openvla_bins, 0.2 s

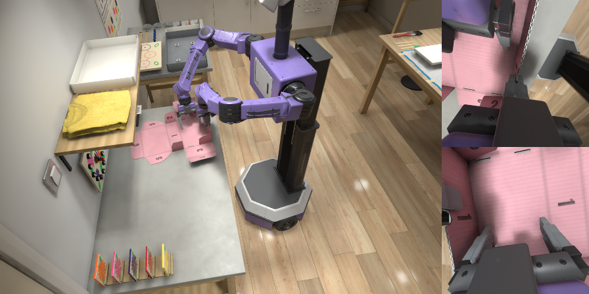R -168 -126 1648, 18 90 40, -95 26 -16, 93. L -73 -129 1589, 5 67 74, 95 -26 17, 3. Base. Camera 1150, -6 -67 -74

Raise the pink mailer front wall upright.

128 124 124 128 128 128 255 128 129 130 128 129 128 1 128 128 128
